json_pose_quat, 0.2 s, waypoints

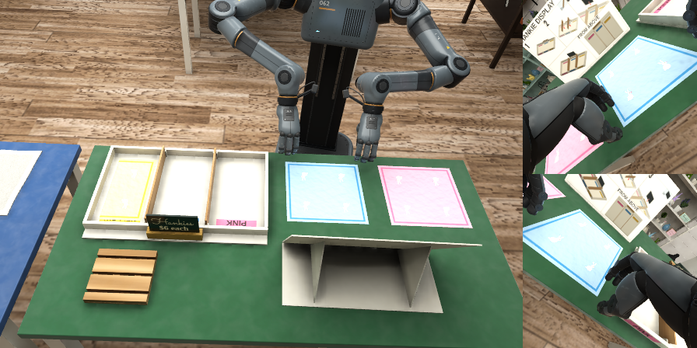R 617 -96 879, -7 -3 -100, 97 23 -8, 44, tips 17 16 124, 26 77 125, 6 77 124, -15 77 121. L 589 133 874, -8 0 -100, -99 -9 8, 45, tips 17 -16 124, 26 -77 124, 6 -77 125, -15 -77 121. Base. Camera 1618 -32 1825, -66 -10 -74, -20 98 4
{"right": {"position": [0.617, -0.096, 0.879], "rotation": [0.021, -0.618, -0.785, 0.033], "gripper": 0.044, "thumb": [0.017, 0.016, 0.124], "index": [0.026, 0.077, 0.125], "middle": [0.006, 0.077, 0.124], "ring": [-0.015, 0.077, 0.121]}, "left": {"position": [0.589, 0.133, 0.874], "rotation": [0.027, 0.739, -0.672, -0.032], "gripper": 0.045, "thumb": [0.017, -0.016, 0.124], "index": [0.026, -0.077, 0.124], "middle": [0.006, -0.077, 0.125], "ring": [-0.015, -0.077, 0.121]}, "base": [0.000, 0.000, 0.000]}

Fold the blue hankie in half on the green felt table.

{"right": {"position": [0.629, -0.085, 0.848], "rotation": [0.021, -0.604, -0.796, 0.033], "index": [0.027, 0.077, 0.125]}, "left": {"position": [0.596, 0.128, 0.842], "rotation": [0.031, 0.742, -0.669, -0.033], "gripper": 0.044, "index": [0.026, -0.076, 0.124], "ring": [-0.016, -0.077, 0.121]}}
